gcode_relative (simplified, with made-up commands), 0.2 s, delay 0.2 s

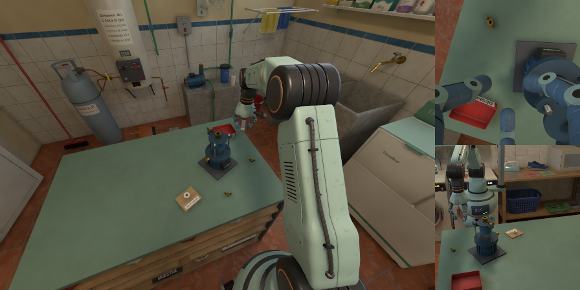R 579 -154 1065, 0 -1 -100, 6 100 -1, 40, tips 0 -28 146, 24 14 146, -24 14 146. Base. Camera 44 182 1573, 66 -25 -71, -35 -94 0

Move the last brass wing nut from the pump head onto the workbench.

G91 G1 X22.5 Y46.3 Z9.5 A0.2 B-0.2 C-1.1 S40.4
